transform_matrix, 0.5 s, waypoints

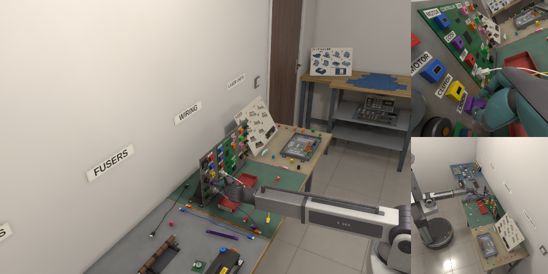R 855 -232 970, 90 -20 -40, -27 -95 -14, 0, tips 13 40 121, 18 65 123, 7 32 69, -8 29 64, -17 31 56. Base. Camera 373 1015 1964, 34 -81 -47, -93 -35 -6
matrix: 0.351 -0.273 0.895 0.855 -0.233 -0.952 -0.199 -0.232 0.907 -0.139 -0.398 0.970; gripper: 0.000; thumb: 0.013 0.040 0.121; index: 0.018 0.065 0.123; middle: 0.007 0.032 0.069; ring: -0.008 0.029 0.064; little: -0.017 0.031 0.056
base: 0.000 0.000 0.000

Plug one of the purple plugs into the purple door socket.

matrix: 0.352 -0.270 0.896 0.854 -0.232 -0.953 -0.195 -0.231 0.907 -0.140 -0.398 0.970; thumb: 0.016 0.047 0.119; index: 0.017 0.053 0.121; middle: 0.007 0.032 0.070; ring: -0.008 0.029 0.063; little: -0.016 0.030 0.058
